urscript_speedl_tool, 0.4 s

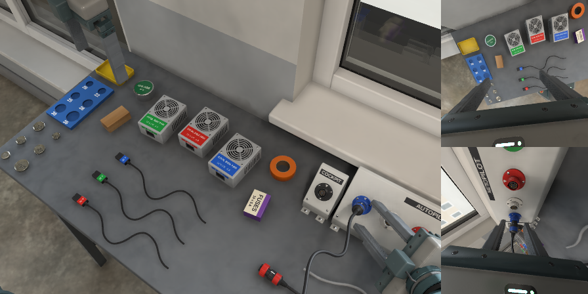R 243 763 361, -23 44 87, -52 70 -49, 47. L -275 575 634, 0 100 0, 70 0 -71, 128. Base. Camera 858, -5 81 58, 100 6 0

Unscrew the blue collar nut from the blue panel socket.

speedl(in_tool([-0.003, -0.001, 0.069, 0.00, 0.00, 0.00]), a=5) # right
rq_move(168) # right
speedl(in_tool([0.000, 0.000, 0.000, 0.00, 0.00, 0.00]), a=5) # left
rq_move(0) # left
set_base([0.000, 0.000, 0.000])
